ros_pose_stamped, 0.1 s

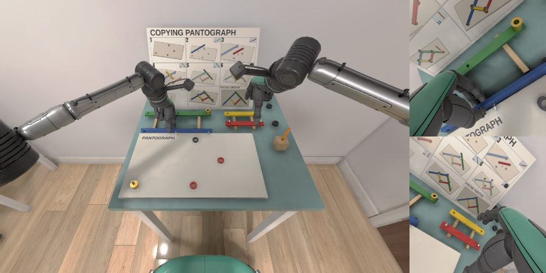R 552 -149 138, 1 1 -100, 100 0 1, 96, tips 15 -12 123, 24 105 124, 6 106 125, -10 41 67, -21 39 59. L 575 130 21, -41 0 -91, -91 0 41, 3, tips 15 -38 124, 25 -55 125, 6 -56 125, -9 -40 63, -19 -36 59. Base. Head 0 40. Camera 156 0 473, 64 0 -77, 0 -100 0
right_pose: {position: {x: 0.5524, y: -0.1490, z: 0.1382}, orientation: {x: -0.707, y: -0.707, z: -0.005, w: 0.001}}
right_gripper: {position: 0.0960}
right_thumb: {thumb_x: 0.0151, thumb_y: -0.0123, thumb_z: 0.1230}
right_index: {index_x: 0.0239, index_y: 0.1054, index_z: 0.1243}
right_middle: {middle_x: 0.0061, middle_y: 0.1063, middle_z: 0.1253}
right_ring: {ring_x: -0.0102, ring_y: 0.0405, ring_z: 0.0666}
right_little: {little_x: -0.0211, little_y: 0.0387, little_z: 0.0595}
left_pose: {position: {x: 0.5754, y: 0.1303, z: 0.0213}, orientation: {x: 0.691, y: -0.691, z: -0.149, w: 0.150}}
left_gripper: {position: 0.0026}
left_thumb: {thumb_x: 0.0150, thumb_y: -0.0380, thumb_z: 0.1241}
left_index: {index_x: 0.0250, index_y: -0.0553, index_z: 0.1255}
left_middle: {middle_x: 0.0056, middle_y: -0.0558, middle_z: 0.1249}
left_ring: {ring_x: -0.0095, ring_y: -0.0402, ring_z: 0.0633}
left_little: {little_x: -0.0193, little_y: -0.0364, little_z: 0.0591}
base: {forward: 0.0000, left: 0.0000, turn_left: 0.000}
head: {pan: 0.001, tilt: 0.705}

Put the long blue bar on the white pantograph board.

right_pose: {position: {x: 0.5523, y: -0.1489, z: 0.1383}, orientation: {x: -0.707, y: -0.707, z: -0.005, w: 0.001}}
right_thumb: {thumb_x: 0.0149, thumb_y: -0.0120, thumb_z: 0.1231}
right_index: {index_x: 0.0231, index_y: 0.1056, index_z: 0.1242}
right_middle: {middle_x: 0.0060, middle_y: 0.1063, middle_z: 0.1253}
right_ring: {ring_x: -0.0104, ring_y: 0.0408, ring_z: 0.0667}
right_little: {little_x: -0.0212, little_y: 0.0388, little_z: 0.0595}
left_pose: {position: {x: 0.5766, y: 0.1303, z: 0.0242}, orientation: {x: 0.691, y: -0.691, z: -0.149, w: 0.150}}
left_gripper: {position: 0.0000}
left_thumb: {thumb_x: 0.0178, thumb_y: -0.0596, thumb_z: 0.1154}
left_index: {index_x: 0.0219, index_y: -0.0439, index_z: 0.1210}
left_middle: {middle_x: 0.0052, middle_y: -0.0479, middle_z: 0.1210}
left_ring: {ring_x: -0.0096, ring_y: -0.0404, ring_z: 0.0629}
left_little: {little_x: -0.0186, little_y: -0.0363, little_z: 0.0600}
base: {forward: 0.0000, left: 0.0001, turn_left: 0.000}
